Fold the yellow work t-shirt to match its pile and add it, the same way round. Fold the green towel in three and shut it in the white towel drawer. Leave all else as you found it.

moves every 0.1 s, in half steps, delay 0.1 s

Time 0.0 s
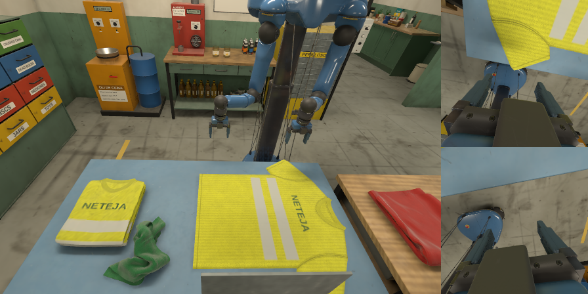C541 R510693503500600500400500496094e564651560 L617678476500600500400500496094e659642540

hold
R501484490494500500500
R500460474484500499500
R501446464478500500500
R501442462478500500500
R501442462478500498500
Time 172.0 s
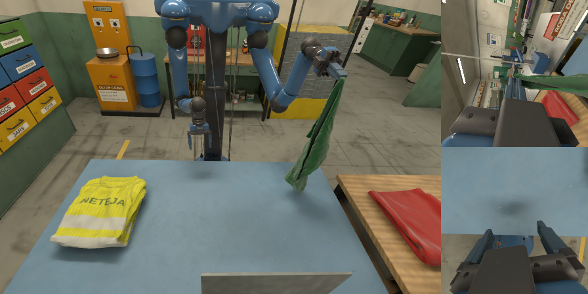C541 R484682462506595470402500480094e451659547 L610564423520517403496599516002e588631498

hold
hold
hold
R498490496493492509466 L484498497
R495478490485486515500 L469498495500502500500
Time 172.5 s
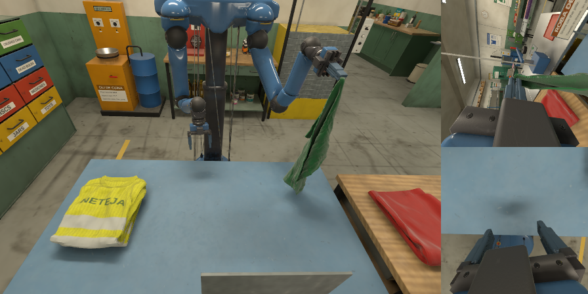C541 R484682462506595469402499479094e451659547 L610564423520517404496599516002e588631498

R495474490483484517500 L463498495500504500500
R495476490484484519500 L461498495
R495476490484484519500 L463498493498502500500
R495476488484484519500 L463498493498504500500
R497474488484484519500 L463498495500504500500
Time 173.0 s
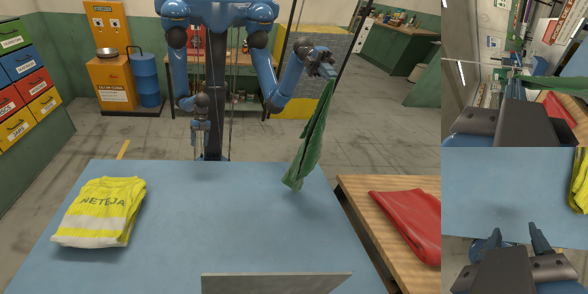C541 R483675459495589455409478466060e450659548 L600564421518517403497599516002e582632496

R497474490486484519500 L465498495500504500500
R497474490485484517500 L465496493
R497476490483484517500 L463498493500502500500
R497476490484484519500 L463498495500502500500
R495474490484484519500 L463498495500504500500
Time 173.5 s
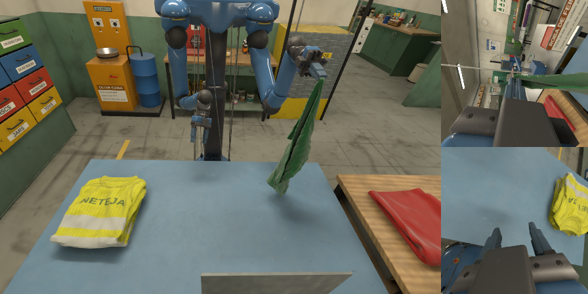C541 R482669456488579440421456457060e450659550 L590564419515517403497599517002e576632494

R497472490483482517500 L463498495
R499474490483484517500 L465496493498504500500
R499474490484484519500 L465496493
R499474490484484519500 L465498495500502500500
R497474490484484519500 L463498495500504500500
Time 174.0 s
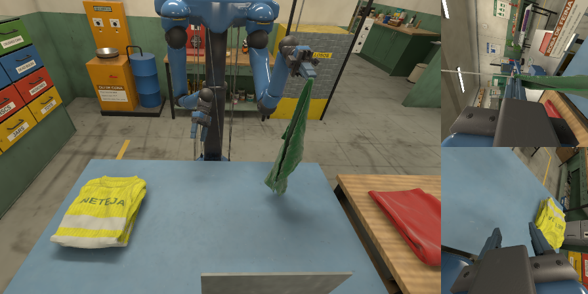C541 R482661453485567427438436454060e448659553 L580563417512517402498599517002e570631492

R497472490483484517500 L463498493
R499472490483484517500 L463498493500502500500
R499472490484484519500 L463498495500502500500
R499474492484482519500 L463498495498504500500
R499474492483482517500 L465498493498504500500
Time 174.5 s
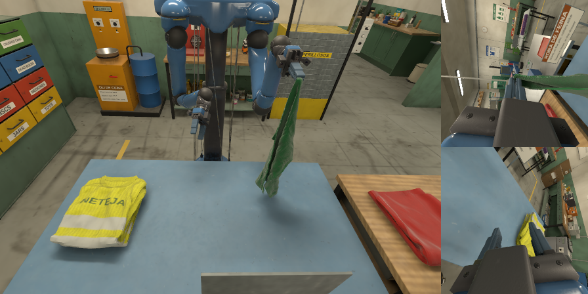C541 R481653450488550414461418458060e444659557 L569563415509517402498599517002e562631490

R501472492483484517500 L463498493
R501472492484484519500 L463498495500502500500
R499474490484484519500 L465498495500504500500
R499474490483484517500 L465498493
R501472492483484517500 L463498493500504500500
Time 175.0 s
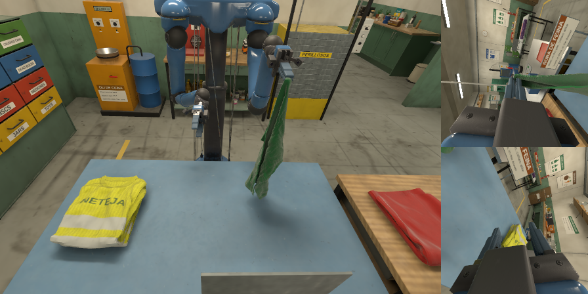C541 R481646448494536407480408466060e442658561 L560563413507517402498599517002e557631490

R501472494483484517500 L463498495
R501474494484484519500 L465496495
R501476494483484517500 L467496495498502500500
R500484496491490509500 L480498498
L494500500500502500500
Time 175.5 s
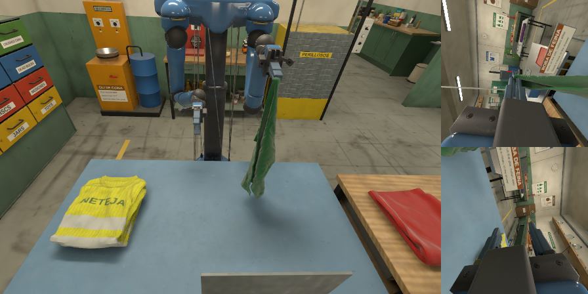C541 R482640446503521402500402479060e440658565 L551563411504517402499599517002e551630489

hold
hold
hold
hold
hold
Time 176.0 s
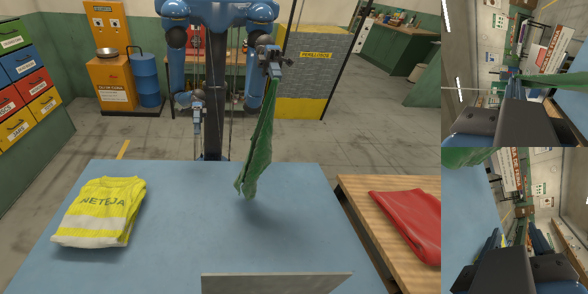C541 R482639446504521402500402479060e440658565 L551563411504517402499598517002e550630489

hold
hold
L500500500
hold
hold
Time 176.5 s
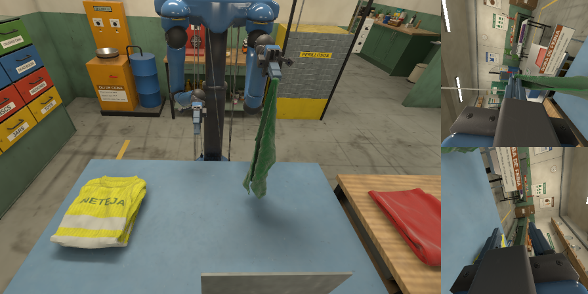C541 R482639446504521402500402479060e440658565 L551563411504517402499598517002e550630489

hold
hold
hold
R502498500498500502500
hold
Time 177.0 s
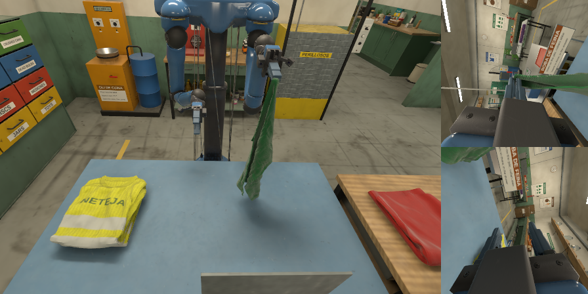C541 R482639446504521402500402479060e440658565 L551563411504517402499598517002e550630489

R500500502500500500500
hold
hold
hold
hold
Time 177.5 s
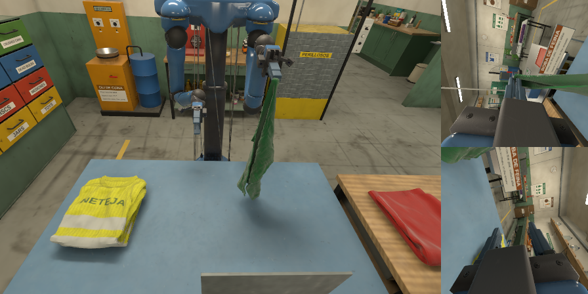C541 R482639446504521402501402479060e440658565 L551563411504517402499598517002e550630489

hold
hold
hold
hold
hold
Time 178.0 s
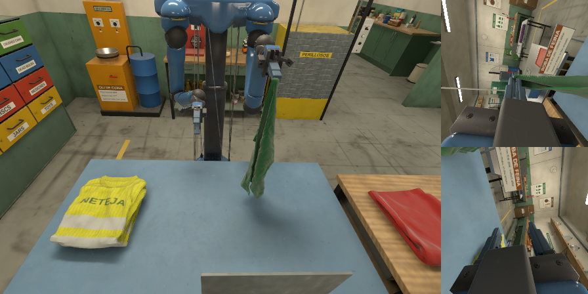C541 R482639446504521402501402479060e440657566 L551563411504517402499598517002e550630489

hold
hold
hold
hold
hold
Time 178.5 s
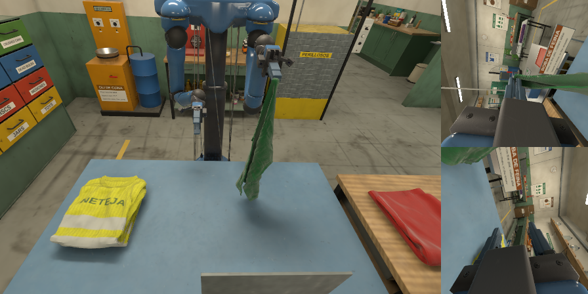C541 R482639446504521402501402479060e440657566 L551563411504517402499598517002e550630489

hold
hold
hold
hold
hold
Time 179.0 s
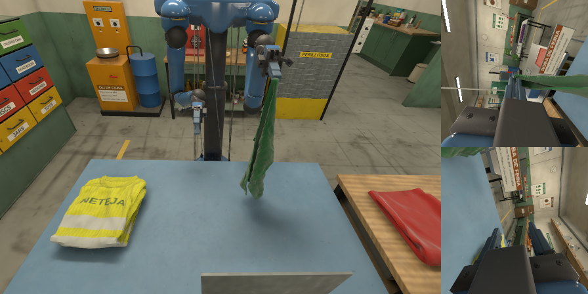C541 R482639446504521402501402479060e440657566 L551563411504517402499598517002e550630489

hold
hold
hold
hold
hold
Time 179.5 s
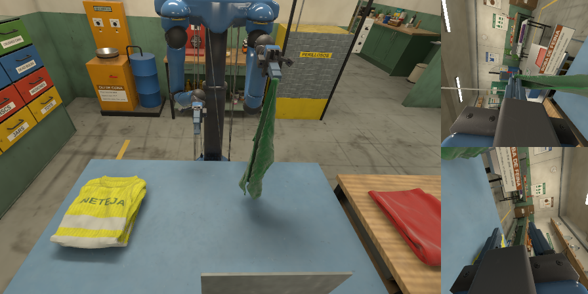C541 R482639446504521402501402479060e440657566 L551563411504517402499598517002e550630489

hold
hold
hold
hold
hold
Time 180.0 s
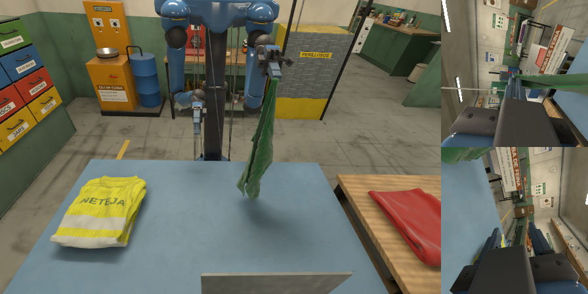C541 R482639446504521402501402479060e440657566 L551563411504517402499598517002e550630489

hold
hold
hold
R502502496504496496500 L500498500499498512500
R503506490509492489500 L500498500498496524500
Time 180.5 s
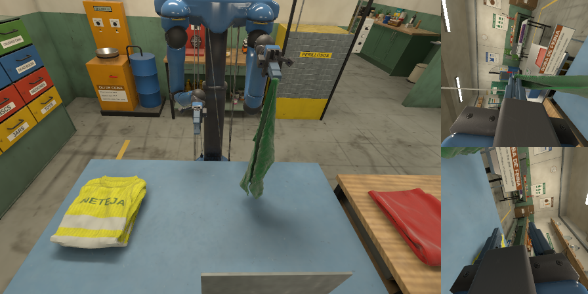C541 R482639446504521402500402479060e440657566 L551563411504517402498598517002e550630489

R503506490511490487500 L500498502498494528500
R503506490509490489500 L500500502498494528500
R503506490509490489500 L500498500498496528500
R503508492511490489500 L500498500498496528500
R503508492511490489500 L500500500498494528500
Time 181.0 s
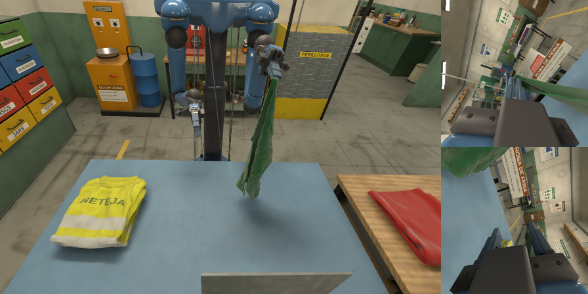C541 R483641443516529406492405469060e443658564 L551563411504517402471594515002e550630489

R503506490509490487500 L500500502498494528500
R503506490509490487500 L500498502498496530500
R503506492511490489500 L500498500500496530500
R505506492511490489500 L500500500500494528500
R505506492509490489500 L500500500498494528500
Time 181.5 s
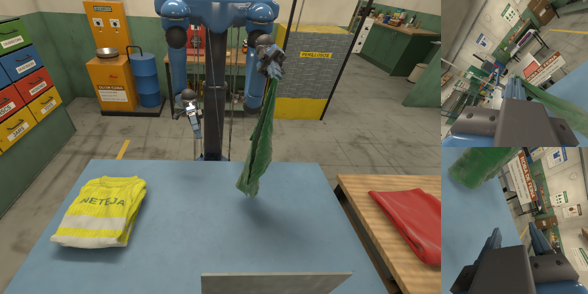C541 R484643440528536411485410459060e445658561 L551563411504517402445583512002e550630489

R503506492509490489500 L498498500498496528500
R503506492511490489500 L500498502498496528500
R503506492511490489500 L500500502498494528500
R503506492509492489500 L500500500498494528500
R503504492509492487500 L500498500498496528500
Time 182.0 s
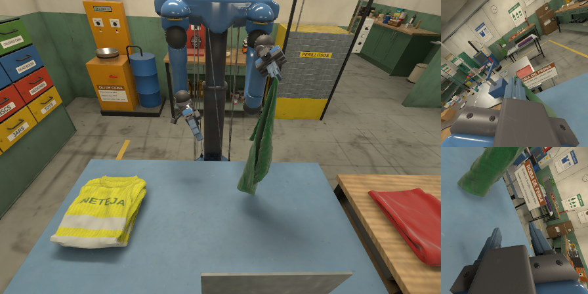C541 R485645437542541419479417448060e448659554 L551563411504517402422563508002e550630489

R503504492511490487500 L500498502498496528500
R503504492511490489500 L500498502498496530500
R503504492509490489500 L500500500500494530500
R503504492509490489500 L500500500500494528500
R503504492511490489500 L498498500498496528500
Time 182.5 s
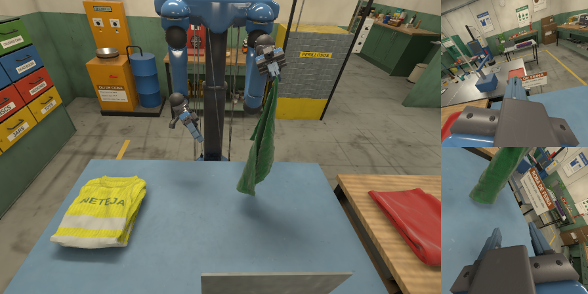C541 R486647435553542426476424439060e449659549 L551563411504518402409541504002e550630489

R503504492511490489500 L500498502498496528500
R503504492509490489500 L500500502498494528500
R503504494509490487500 L500500500498494528500
R503502492511490487500 L500498500498496528500
R501504492511490489500 L500498502498496528500
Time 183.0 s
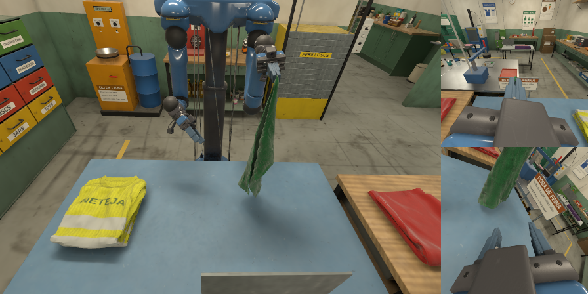C541 R487648433564543436474434430060e449658542 L551563411504517402401515499002e550630489

R501504492509492489500 L500498502498494528500
R503504494509492489500 L500500500498494528500
R503502492511490489500 L500498500498496528500
R505502492511490489500 L500498502500496528500
R505502494509490487500 L500498502500496528500
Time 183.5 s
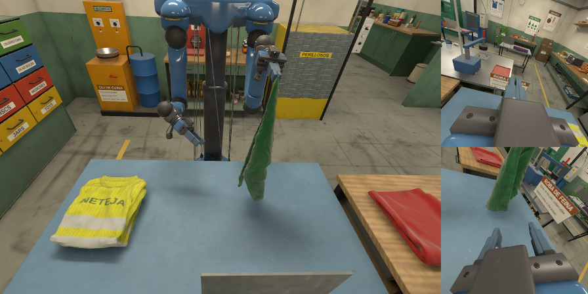C541 R488649430574541447475444421060e448657535 L551563411504517402401488494002e550630489

R505502494509490487500 L500500500498494528500
R505500492511490489500 L500500500498494528500
R505500494511490489500 L500500500498496528500
R505502494509490489500 L500498502498496528500
R507502493509490489500 L500498502498494528500
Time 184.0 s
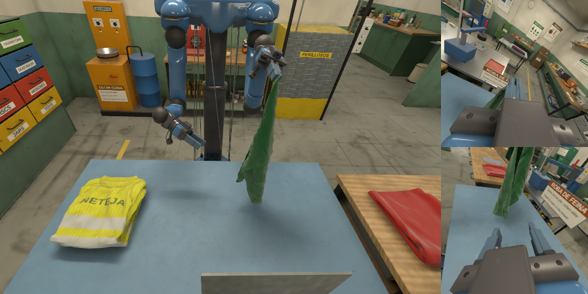C541 R489650428583537459477455414060e447656528 L551563411504517402408462490002e550630489

R507500493509490489500 L500498500498494528500
R507500493511492489500 L500500500498496528500
R507500491511492487500 L500498502498496528500
R509502493509490487500 L500498502500494528500
R509500493509490489500 L500498500500494528500
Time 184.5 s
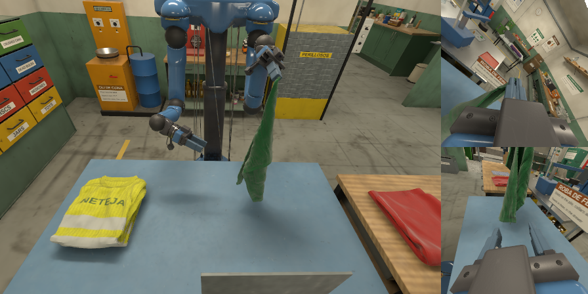C541 R492650426590530470480466408060e446654521 L551563411504517402423438486002e550630489

R509500493509490489500 L500500500498496528500
R509500493509490489500 L500500502498496528500
R509502493511490489500 L500500502498494528500
R509500491511490489500 L500498500498494528500
R509500493509490489500 L500498500498496528500
